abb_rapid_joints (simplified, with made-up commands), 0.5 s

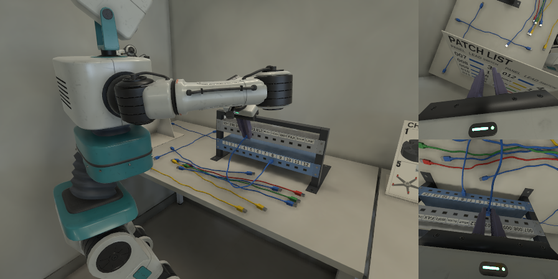R joints 95 37 -99 105 -113 66 59, 565 -113 180, 48 13 -87, -26 97 0, 13. L joints 139 91 -121 87 -77 94 135, 414 525 269, 24 -24 -94, -70 -71 0, 23. Torso joints 345. Base. Camera -152 -754 530, 58 73 -36, 78 -62 0
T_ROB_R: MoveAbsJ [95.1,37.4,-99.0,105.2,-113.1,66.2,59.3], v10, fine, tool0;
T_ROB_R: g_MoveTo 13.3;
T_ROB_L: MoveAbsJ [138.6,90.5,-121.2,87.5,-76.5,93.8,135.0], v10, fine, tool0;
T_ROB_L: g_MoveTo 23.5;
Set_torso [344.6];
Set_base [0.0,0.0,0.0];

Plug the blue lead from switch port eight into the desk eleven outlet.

T_ROB_R: MoveAbsJ [94.7,35.7,-98.6,101.9,-112.4,65.6,57.5], v30, fine, tool0;
T_ROB_R: g_MoveTo 0.0;
